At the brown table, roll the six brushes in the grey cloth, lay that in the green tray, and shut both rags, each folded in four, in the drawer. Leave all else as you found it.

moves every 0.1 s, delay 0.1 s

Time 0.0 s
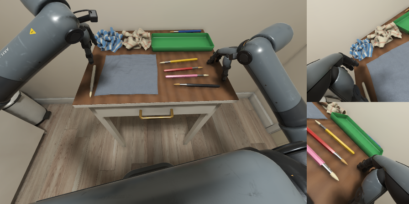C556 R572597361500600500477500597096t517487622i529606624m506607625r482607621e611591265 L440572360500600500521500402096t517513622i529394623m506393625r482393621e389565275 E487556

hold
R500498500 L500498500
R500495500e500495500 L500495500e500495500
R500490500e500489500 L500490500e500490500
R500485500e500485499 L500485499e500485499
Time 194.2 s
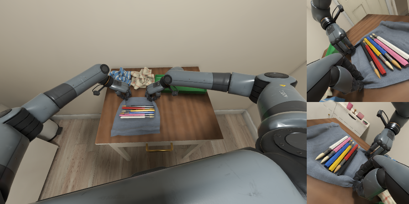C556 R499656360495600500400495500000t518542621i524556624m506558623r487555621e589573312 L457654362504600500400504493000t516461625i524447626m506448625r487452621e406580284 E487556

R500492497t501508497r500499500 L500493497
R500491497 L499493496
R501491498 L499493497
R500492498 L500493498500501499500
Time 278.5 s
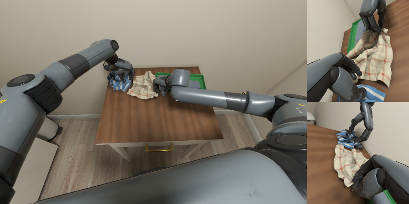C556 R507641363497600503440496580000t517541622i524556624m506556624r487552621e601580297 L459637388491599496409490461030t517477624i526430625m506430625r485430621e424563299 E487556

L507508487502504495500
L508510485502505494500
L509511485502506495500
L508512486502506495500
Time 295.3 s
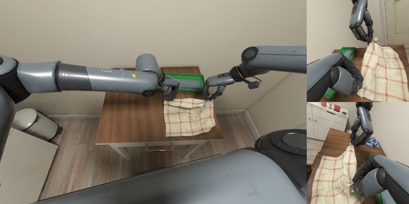C556 R566620338497598478410507544000t517542622i524556624m506556624r487552621e618523271 L519620337504598479423490437000t517456621i524447623m506444623r487448621e416549298 E487556

R500510522505501500500 L499510521505499500500
R500510521506501500500 L500510522505500500500
R499510520505500500500 L499511520505500500500
R499509518504500500500 L499509518505500500500
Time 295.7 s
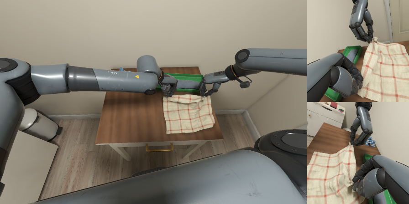C556 R565625348497599486410503544000t517542622i524556624m506556624r487552621e618529277 L519625346504599487423495436000t517456621i524447623m506444623r487448621e419552299 E487556

R499507515504500500500 L499507515504500500500
R500506512504500500500 L499505512503500500500
R500504508 L500504508
R500502505501500500500 L500503505501500500500
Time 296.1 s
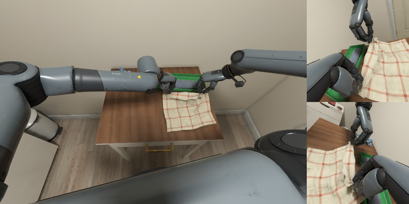C556 R565629354496600491410501544000t517542622i524556624m506556624r487552621e618534281 L519628353504600492423498436000t517456621i524447623m506444623r487448621e421555300 E487556

hold
hold
L499500500
hold
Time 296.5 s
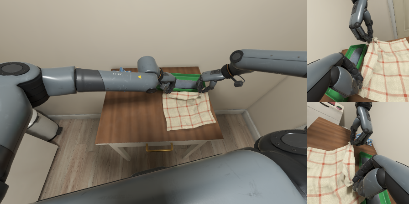C556 R565629355496600491410501544000t517542622i524556624m506556624r487552621e618535281 L519629354504600492423498436000t517456621i524447623m506444623r487448621e422555300 E487556

hold
hold
R500500497 L501500497
R501501495500499500500 L501501494500499500500
R502502491 L501502490
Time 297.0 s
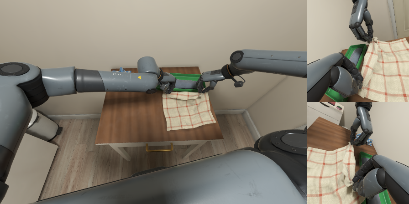C556 R565629354497600491410501544000t517542622i524556624m506556624r487552621e618535281 L519629353504600492423498436000t517456621i524447623m506444623r487448621e422555300 E487556

R502503488500499500500 L502502486500498501500
R502504485500498500500 L503503483
R503505484500497500500 L503504480500498500500
R503506483 L503505479500498500500e495506497
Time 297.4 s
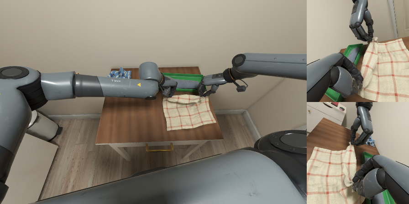C556 R567631349497600491409501542000t517542622i524556624m506556624r487552621e619533279 L520630347503600492425498434000t517456621i524447623m506444623r487448621e420557299 E487556

R503506483500498500500 L504505480500498500500e497505498
R503506483499497500500 L503506480499498501500
R503507484498497499500 L503507481498498502500
R502508484498498498500 L504508482497498502500
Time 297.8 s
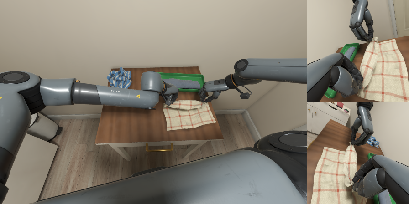C556 R568633343497600491408501539000t517542622i524556624m506556624r487552621e619530276 L521632339503600492427497432000t517456621i524447623m506444623r487448621e418560298 E487556

R501509484498498497500 L504508481497498502500
R502508484497497497500 L503508481497498502500
R502508484498497498500 L503509481497498502500
R502509485498498498500 L503509482497498502500
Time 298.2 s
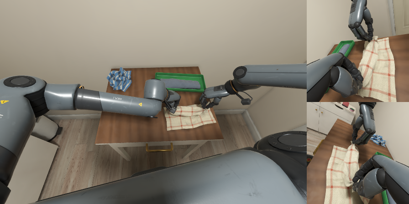C556 R569637335501599487406506535000t517542622i524556624m506556624r487552621e619530275 L523636330500599488430491430000t517456621i524447623m506444623r487448621e419563298 E487556

R502510485498498498500 L503510483496498502500
R502511486497498497500 L503511483496499502500
R501511488497498497500 L502512484496499503500
R500511488498499497500 L502512485496499503500
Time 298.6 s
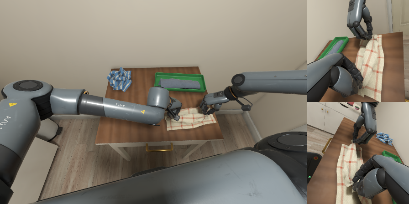C556 R570641328506598484406511532000t517542622i524556624m506556624r487552621e619530275 L524641322497598482432485429000t517456621i524447623m506444623r487448621e421567297 E487556

R501511489498499497500 L502511487496500502500e506502501
R501509491498499498500 L501509489497500501500
R500507493498499499500 L501507492497500501500
R500504495499499499500 L500506494498500501500
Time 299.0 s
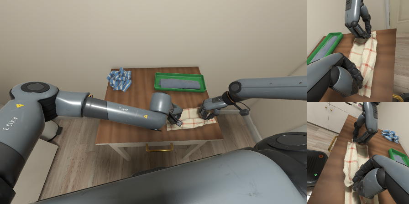C556 R570646324509598481406515530000t517542622i524556624m506556624r487552621e619532275 L524646316494597477433479429000t517456621i524447623m506444623r487448621e423568297 E487556

R501502497 L500504497499500501500
R500501499500500499500
hold
hold
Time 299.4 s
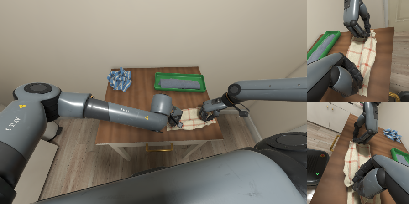C556 R570647323511597480406516529000t517542622i524556624m506556624r487552621e620532276 L525647315493597475433477429000t517456621i524447623m506444623r487448621e424569297 E487556

R500500500
hold
R500501500501500501500 L500501500501500500500
R500502501 L500502500503500499500
R500504502503501502500 L500504501505499498500
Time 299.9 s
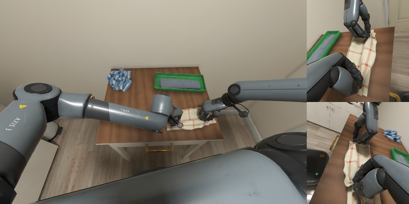C556 R570647323510598481406515529000t517542622i524556624m506556624r487552621e620532276 L525647315493597476433478429000t517456621i524447623m506444623r487448621e424569297 E487556

R500505503505501503500 L500506503506499498500
R500506503505500503500 L500507503507500498500
R500506503505500504500 L500506502507500498500
R500506503505500504500 L499506501508499497500
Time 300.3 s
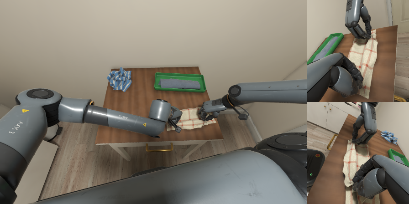C556 R570650324506599487405509530000t517542622i524556624m506556624r487552621e620533276 L525650317497599486433487427000t517456621i524447623m506444623r487448621e423573296 E487556

R500505503506500505500 L500506501508499497500
R500505502506500505500 L500505500508500497500
R500504502506501505500 L499504500508500497500
R500504502505501505500 L499503500506500497500
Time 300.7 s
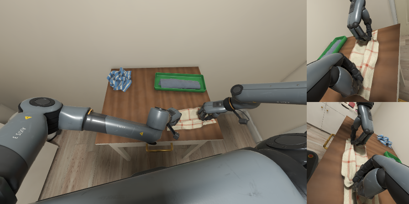C556 R570652326498600496405500531000t517542622i524556624m506556624r487552621e620534276 L525652317501600498433499426000t517456621i524447623m506444623r487448621e421579292 E487556

R500503501504500504500 L500503500505500498500
R500502501503500502500 L500502500504500498500
R500501501502500501500 L500501500
R500500500 L499501500501500500500
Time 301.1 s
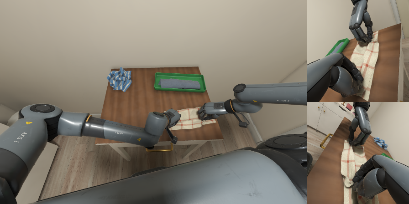C556 R570653327494600502405494532000t517542622i524556624m506556624r487552621e620535276 L525653318505600505433506426000t517456621i524447623m506444623r487448621e419583289 E487556

L500500500e501498502
Le501497502
hold
hold
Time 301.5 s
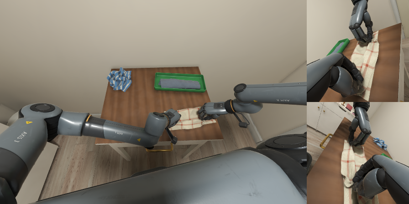C556 R570653327493600502405493532000t517542622i524556624m506556624r487552621e620535276 L525653318504600505433507426000t517456621i524447623m506444623r487448621e419582289 E487556

R500500500
R500496502 L499496503499500500500
R500492505499500500500 L499491506
R499486509498501499500 L499485510498501500500
R499481512498501498500 L498482514497502501500
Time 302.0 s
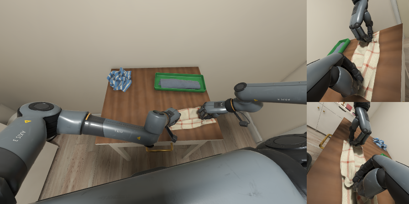C556 R570652328493600501405493532000t517542622i524556624m506556624r487552621e620535276 L525651319504600504433506426000t517456621i524447623m506444623r487448621e419581290 E487556

R498479515498501498500 L497480518497502501500
R498480517498501499500 L497479519497501500500e499475511
R498481518498502500500 L497480520497502500500
R498481519498502500500 L497481522498502500500
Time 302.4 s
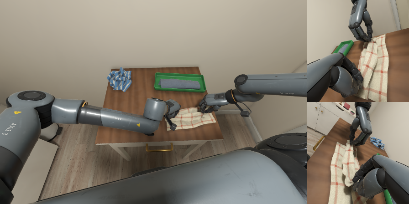C556 R570643334496600498406497533000t517542622i524556624m506556624r487552621e620531275 L524643326504600500431502427000t517456621i524447623m506444623r487448621e418571295 E487556

R497482519498502500500 L497483522499502500500
R496483520499502500500 L496483523499502500500
R496485521499502500500 L496485523498502500500
R497487523499503500500 L496487524498502500500
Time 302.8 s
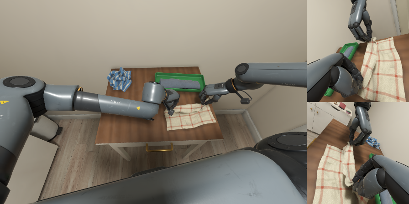C556 R568635342496600496407498536000t517542622i524556624m506556624r487552621e619531276 L522635336503600497429500430000t517456621i524447623m506444623r487448621e418562298 E487556

R497490524498503499500 L496491526498503500500e507480506
R497492524498502499500 L496493526e509482506
R497495521498501500500 L497495523499502499500
R497497517499501500500 L497496518
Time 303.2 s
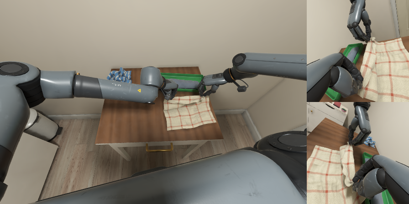C556 R567631351496600493408499540000t517542622i524556624m506556624r487552621e619535280 L521631345503600494427498432000t517456621i524447623m506444623r487448621e421554300 E487556

R498498512 L497497513499501500500
R498498507500501500500 L499498507
R500501501 L500502500
R501505496 L501505495500499500500
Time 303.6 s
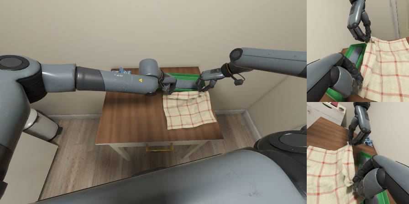C556 R566630358496600492409500541000t517542622i524556624m506556624r487552621e618538283 L520630353504600492425498434000t517456621i524447623m506444623r487448621e423551301 E487556

R501509492500499500500 L501508490
R502511489500498500500 L502510487500499500500
R502512487500498500500 L502512485500498500500
R503512485500498499500 L503512483499498501500
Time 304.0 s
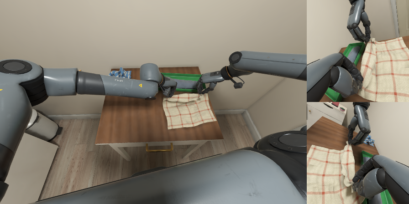C556 R567633355496600492408500540000t517542622i524556624m506556624r487552621e618539283 L520633349504600492426498433000t517456621i524447623m506444623r487448621e422555300 E487556

R502511484499498499500 L503511482
R502510483499498499500 L503510482499499501500
R502510484499498499500 L502511482499498501500
R502511484500498498500 L503511482499498501500e502508499
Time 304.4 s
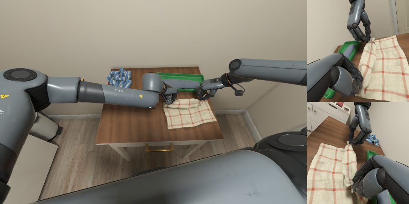C556 R568638349498600491407501537000t517542622i524556624m506556624r487552621e619538281 L521638341503600491428496431000t517456621i524447623m506444623r487448621e422560299 E487556

R502511484 L503511483499499501500
R502510483499499499500 L503510483499499501500
R503510484499498499500 L503510482499498502500
R502510484499498499500 L503511482499498502500
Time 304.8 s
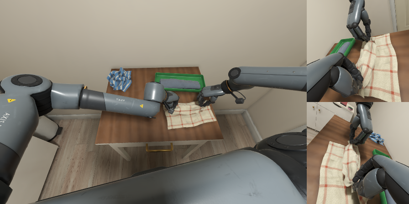C556 R569643341500599490406503535000t517542622i524556624m506556624r487552621e619537279 L523643334501599490429494429000t517456621i524447623m506444623r487448621e422564298 E487556

R502510484499498499500 L503511483499499501500
R502510484499498498500 L503510483498499501500
R501508486 L502508485
R501507489500499499500 L501507488499499501500
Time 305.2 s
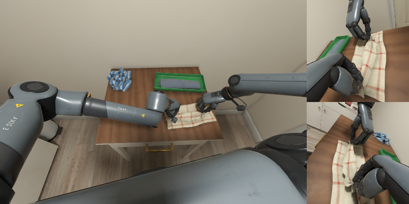C556 R570647334502599489405506532000t517542622i524556624m506556624r487552621e620537278 L524647326499599488431491428000t517456621i524447623m506444623r487448621e423568297 E487556

R501505492 L501505492
R501503495 L501503495500499501500
R500501498500499500500
R500500500
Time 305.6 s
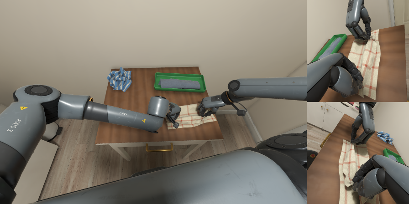C556 R570650331503599489405507531000t517542622i524556624m506556624r487552621e620536277 L525650322498599487433489427000t517456621i524447623m506444623r487448621e423571297 E487556

hold
hold
R500500499 L501500498
R500500497 L501501497499500500500
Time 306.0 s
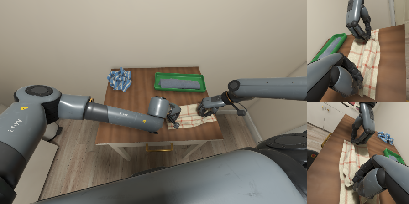C556 R570650331503599489405507530000t517542622i524556624m506556624r487552621e620537277 L525650322498599487433489427000t517456621i524447623m506444623r487448621e423571297 E487556

R501501495499501499500 L501502495
R502502495 L501502494499500499500
R501503494 L501502493500500499500
R501503494501500502500 L501503495502500499500
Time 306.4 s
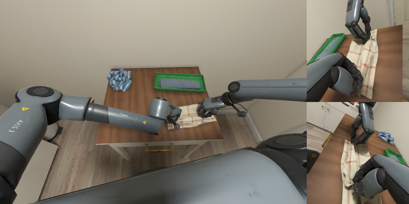C556 R571650329504599488405508531000t517542622i524556624m506556624r487552621e620536277 L525651320498599486433488427000t517456621i524447623m506444623r487448621e423572296 E487556

R501503495503500503500 L501503496505500498500e498506497
R501503497505500504500 L500503496507500498500
R500503497506500504500 L500503497508500498500
R500503497506500504500 L500503497508500497500
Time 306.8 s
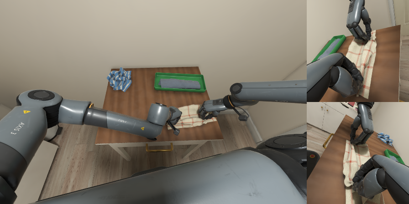C556 R571652327500600492405502531000t517542622i524556624m506556624r487552621e620535276 L525652318501600492432495426000t517456621i524447623m506444623r487448621e422575295 E487556

R501503498505500504500 L499503497507500497500
R501502499504500503500 L499503498505500498500
R500501499503500502500 L500502499504500499500
R501501499502500501500
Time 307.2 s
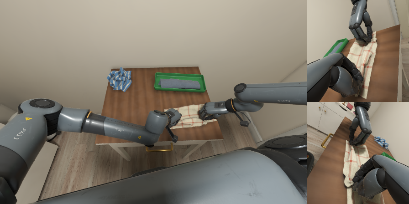C556 R571653327495600500405495531000t517542622i524556624m506556624r487552621e620535275 L526653318505600503432505427000t517456621i524447623m506444623r487448621e420580291 E487556

hold
hold
hold
L500499501498500500500
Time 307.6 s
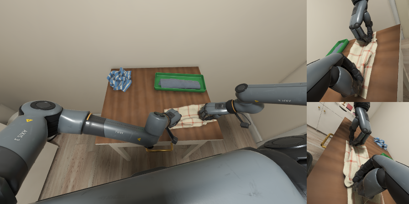C556 R571653326494600502405494531000t517542622i524556624m506556624r487552621e620535275 L526653317505600504432507427000t517456621i524447623m506444623r487448621e420581291 E487556

L500498502495500501500
L500497504492500502500
L500496505489501502500
L501495505487501502500
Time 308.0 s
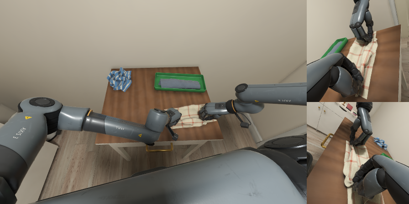C556 R571653326494600502405494531000t517542622i524556624m506556624r487552621e620535275 L526652318503600497432500426000t517456621i524447623m506444623r487448621e421578293 E487556

L501495505486501503500
L501494505486501503500e512475513
L500494505487501502500e511476511
L500495505487501502500
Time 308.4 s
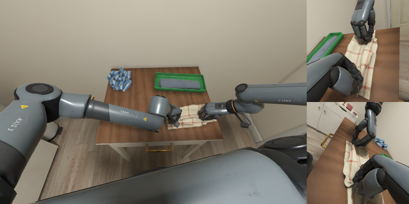C556 R571653326494600502405494531000t517542622i524556624m506556624r487552621e620535275 L526650320499597477432483429000t517456621i524447623m506444623r487448621e425568298 E487556

L500495505486501503500
L500495505486501503500
L500495505486500503500
L500496504488500502500
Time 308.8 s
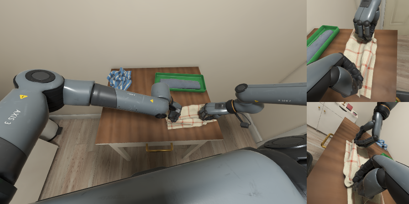C556 R571653326494600502405494531000t517542622i524556624m506556624r487552621e620535275 L525648322495591458432467435000t517456621i524447623m506444623r487448621e430561301 E487556

L500497503491501502500
R499500500 L500498501494501501500
L500499500496500501500
L500500499
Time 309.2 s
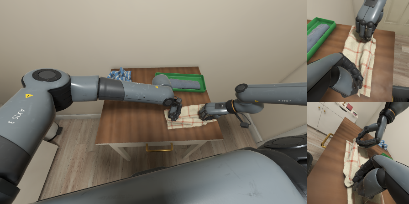C556 R571653326494600502405494531000t517542622i524556624m506556624r487552621e620535275 L526647322492584446432456441000t517456621i524447623m506444623r487448621e434562302 E487556

L500502499
L500504498
L500505496
L500505495
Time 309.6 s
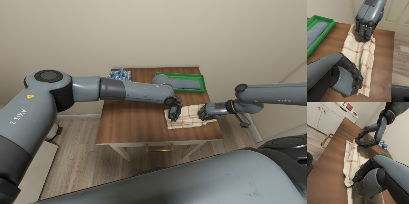C556 R571653326494600502405494531000t517542622i524556624m506556624r487552621e620535275 L526647322492583444433454442000t517456621i524447623m506444623r487448621e435562302 E487556

L500505496
L500504497
L500503497
L500502497
